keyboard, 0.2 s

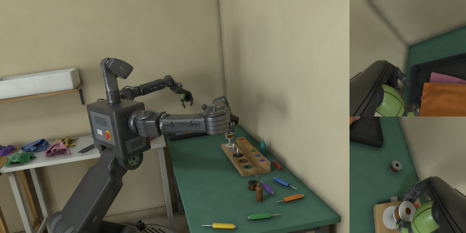R 221 569 1475, 0 100 0, 52 0 85, 34, tips 15 20 124, 24 68 125, 7 70 125, -10 43 56, -22 42 51. L 26 515 1955, 5 100 -1, -84 4 -54, 25, tips 15 -19 124, 15 -75 125, 6 -43 74, -10 -40 66, -21 -39 60. Base. Camera 663, -4 29 96, 99 12 0

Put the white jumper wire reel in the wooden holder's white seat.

R> f5 s1 x15 L> x1
